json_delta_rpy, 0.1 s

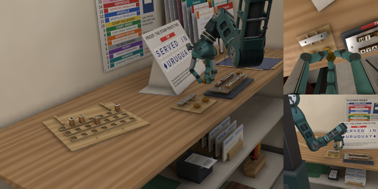R 371 -225 95, 1 1 -100, -76 -65 -1, 21, tips 0 -18 152, 16 9 152, -18 10 152. Base. Camera -237 947 519, 59 -74 -34, -80 -60 -8

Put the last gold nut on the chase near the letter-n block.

{"arm": {"position": {"x": -6.9, "y": -17.6, "z": -1.8}, "grip": 0.04}}
